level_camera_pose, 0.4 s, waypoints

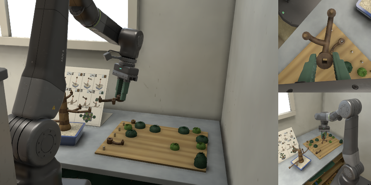R -66 314 976, -19 97 -13, -57 1 82, 29. Base. Camera 555, 1 29 96, 100 -2 0
R483579494481597487443501582029 B500500500

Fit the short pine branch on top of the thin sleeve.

R462570504488597478413500550023
